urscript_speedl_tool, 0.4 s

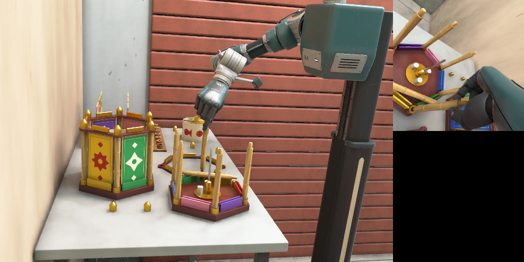R 53 320 1167, -27 96 5, -31 -3 -95, 3, tips 16 33 124, 16 58 125, 7 45 63, -10 43 56, -22 42 51. Base. Camera 514, 2 28 96, 100 -7 0

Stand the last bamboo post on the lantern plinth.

speedl(in_tool([0.005, -0.001, 0.022, 0.00, 0.00, 0.00]), a=5)
rq_move(255)
set_thumb([0.000, 0.000, 0.000])
set_index([0.000, 0.000, 0.000])
set_middle([0.000, 0.000, 0.000])
set_ring([0.000, 0.000, 0.000])
set_little([0.000, 0.000, 0.000])
set_base([0.000, 0.000, 0.000])
